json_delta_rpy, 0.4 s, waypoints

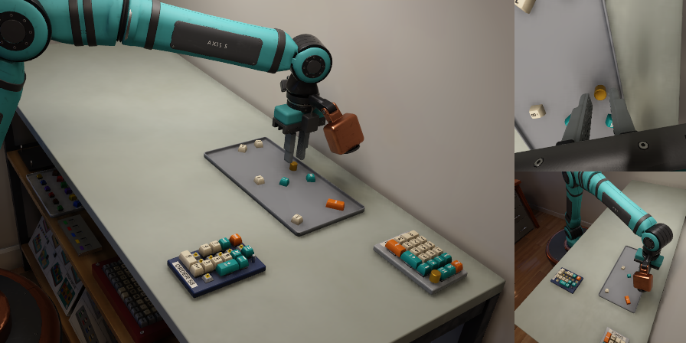R 802 -236 40, 0 0 -100, 100 10 0, 23. Camera 138 -1164 658, 45 73 -51, 87 -48 8

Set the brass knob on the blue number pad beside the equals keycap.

{"arm": {"position": {"x": -0.9, "y": -0.9, "z": -16.7}}}
